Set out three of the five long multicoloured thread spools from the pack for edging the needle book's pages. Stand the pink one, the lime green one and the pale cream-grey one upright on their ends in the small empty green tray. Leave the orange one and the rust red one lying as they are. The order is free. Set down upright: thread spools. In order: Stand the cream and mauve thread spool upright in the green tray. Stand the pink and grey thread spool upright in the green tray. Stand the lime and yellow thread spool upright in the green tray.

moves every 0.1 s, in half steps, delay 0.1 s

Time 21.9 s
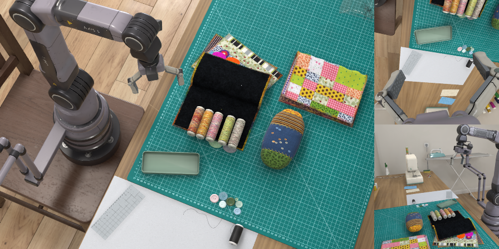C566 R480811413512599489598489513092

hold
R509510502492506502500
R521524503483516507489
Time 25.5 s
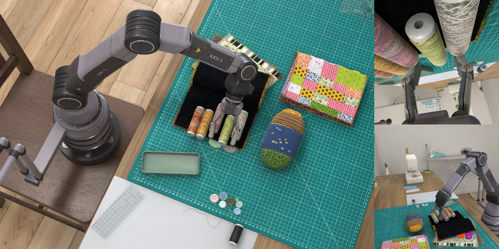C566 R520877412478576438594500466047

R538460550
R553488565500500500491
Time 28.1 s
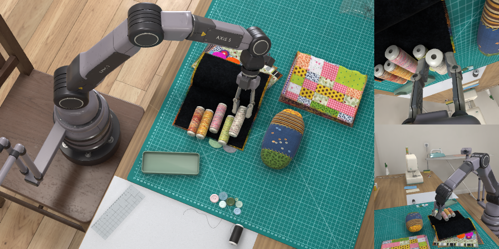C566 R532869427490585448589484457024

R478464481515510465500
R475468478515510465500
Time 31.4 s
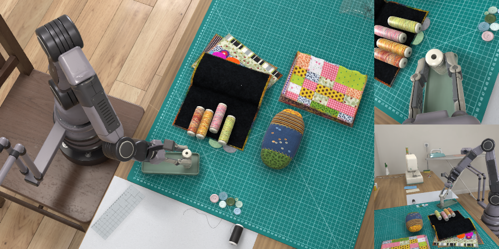C566 R493866393573567516522500402024

hold
hold
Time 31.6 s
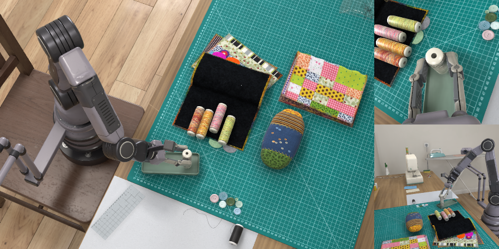C566 R493866393572567517522501402034

hold
hold
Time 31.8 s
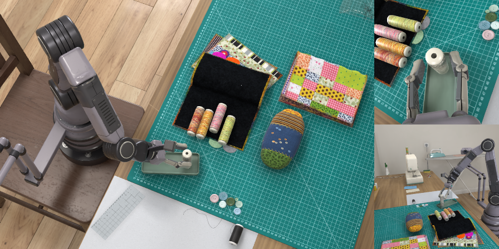C566 R493866393572567517522501402037

R499468502487492506500
R496438507474486511500
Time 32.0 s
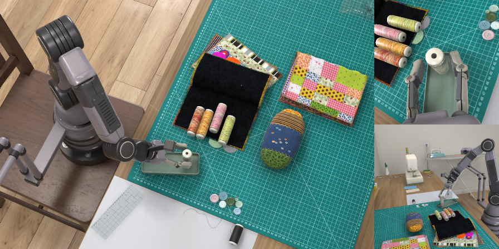C566 R493866393572568517522500403037

R500432515468484513500
R506444521468484511500
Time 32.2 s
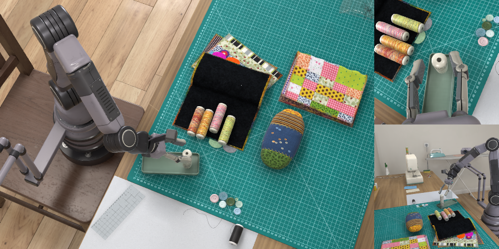C566 R493858394568572513528490405037

R512454530466484511500
R518464535466486513500
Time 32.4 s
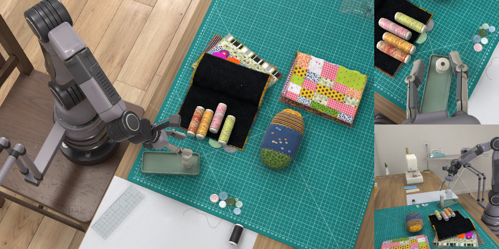C566 R494853397564576508535480408037

R523474541467488515500
R529484546467488515500
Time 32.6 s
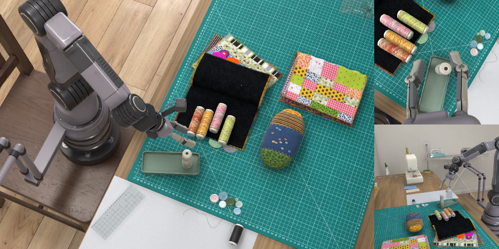C566 R496849400560580501540471413037

R532492549467488517500
R534498549470490520500
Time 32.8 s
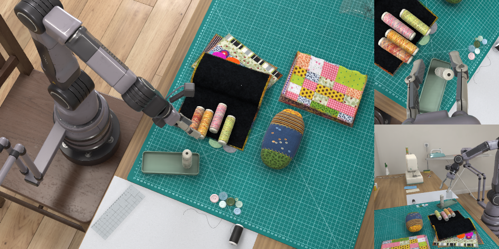C566 R499848406556583493546463419037

R534506549471492524500
R534512549472492528500
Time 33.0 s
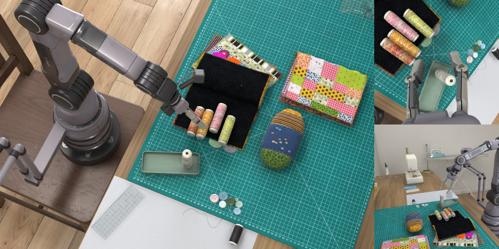C566 R503847411550586486552458426037

R534516549474492528500
R533520545477492529500
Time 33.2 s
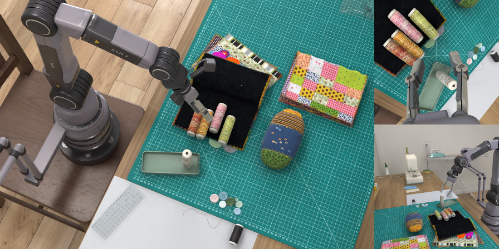C566 R506849416541589478559456432037

R532524541477492531500
R529524540480492532500
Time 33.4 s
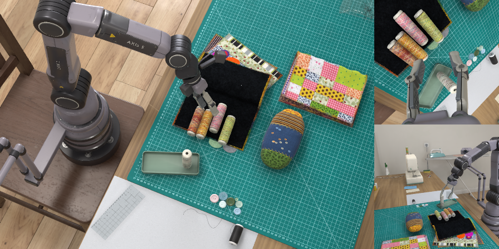C566 R510851421532590472565457437037

R529526538482492534500
R526528534484492533500
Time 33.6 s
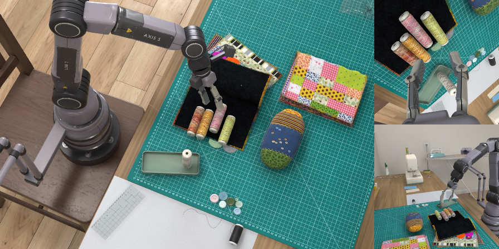C566 R513853425523591466572461443037

R523532531485490535500
R520532528485490535500
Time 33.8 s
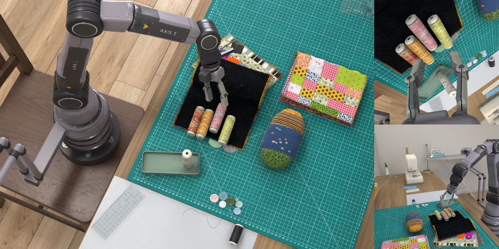C566 R515857429512591460578466447037

R519532526485490535500
R516532523485490535500
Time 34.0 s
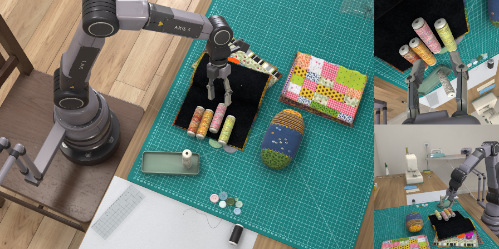C566 R517860432502589455584474452037

R513534517487488535500
R512534513487488535500
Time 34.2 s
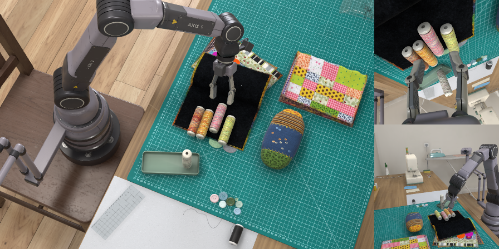C566 R519864434490586449589485458037

R509536510486486533500
R506536507485486531500
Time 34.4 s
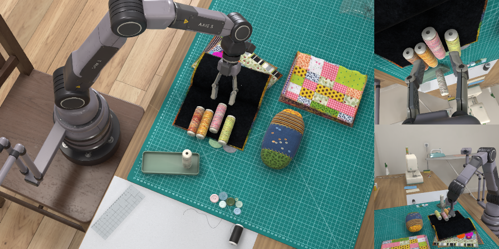C566 R520867435484582445592492461037

R503522503491492519500
R501508502
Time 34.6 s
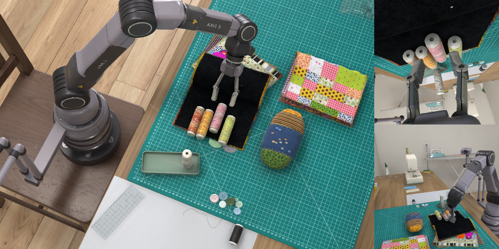C566 R521871436479577440594500466037

hold
hold
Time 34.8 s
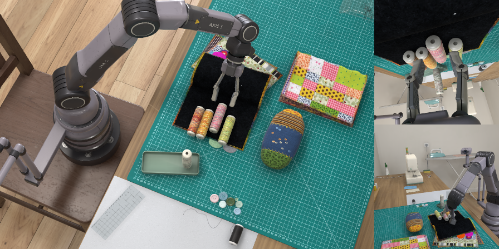C566 R521871436478577440594500466037

R498512494
R497526488
R494534485
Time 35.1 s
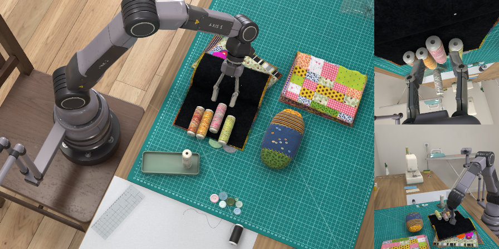C566 R521872436478577440594500466037

R494532487500500500478
R498520492
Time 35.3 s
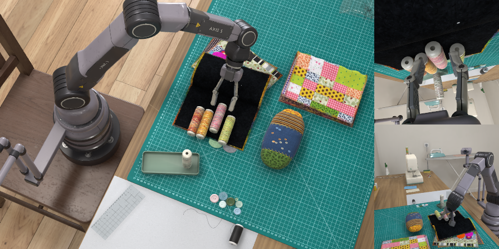C566 R520875434478577440594500466037

R499510498
hold
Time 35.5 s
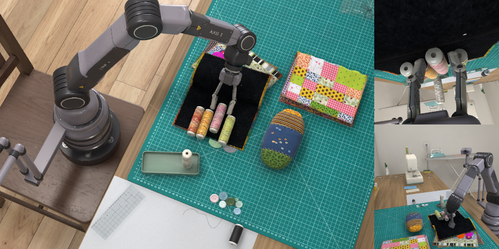C566 R520878433478577440594500466027

hold
hold
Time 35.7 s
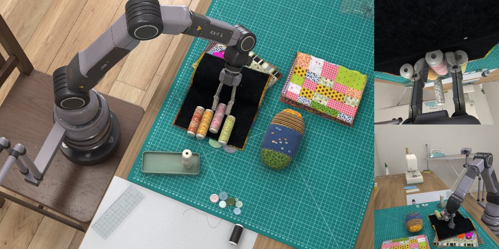C566 R520878433478577440594500466025

R498476499507506486500
R493454496511512472500
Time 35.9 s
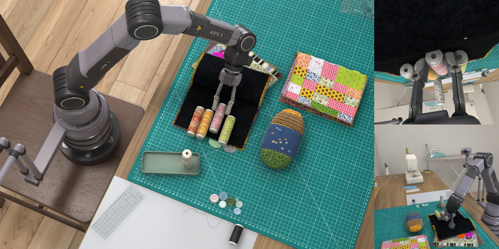C566 R520878433478577440594500466024

R487446491513514465500
R482452488513514465500
